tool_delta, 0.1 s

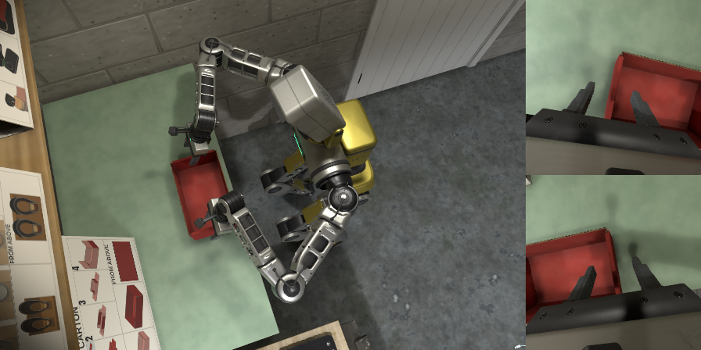R -269 1354 585, -37 92 -13, -33 0 94, 64. L -182 1353 322, -38 92 -12, -30 0 95, 64. Base. Camera 1464, -1 94 35, 100 1 0

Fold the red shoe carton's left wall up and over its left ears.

R507517471504513494508 L508484470496513505508 B500500500
